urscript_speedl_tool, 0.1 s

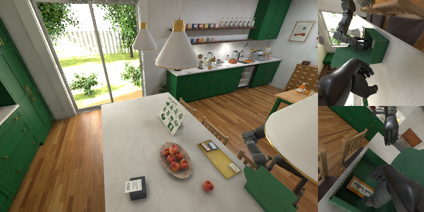R 713 973 483, 0 100 0, 35 0 -94, 57, tips 15 11 124, 21 83 125, 4 83 125, -13 83 122, -28 85 109. L 815 918 219, -67 69 -27, 37 0 -93, 31, tips 15 -24 125, 21 -70 126, 4 -70 125, -13 -70 122, -27 -72 109. Base. Camera 1042, -1 53 85, 100 1 0

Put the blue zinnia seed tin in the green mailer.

speedl(in_tool([0.000, -0.001, -0.057, 0.00, 0.00, 0.00]), a=5) # right
rq_move(103) # right
set_thumb([0.000, 0.000, 0.000]) # right
set_index([0.000, 0.000, 0.000]) # right
set_middle([0.000, 0.000, 0.000]) # right
set_ring([0.000, 0.000, 0.000]) # right
set_little([0.000, 0.000, 0.000]) # right
speedl(in_tool([0.000, 0.000, 0.000, 0.00, 0.00, 0.00]), a=5) # left
rq_move(173) # left
set_thumb([0.000, 0.000, 0.000]) # left
set_index([0.000, 0.000, 0.000]) # left
set_middle([0.000, 0.000, 0.000]) # left
set_ring([0.000, 0.000, 0.000]) # left
set_little([0.000, 0.000, 0.000]) # left
set_base([0.000, 0.000, 0.00])
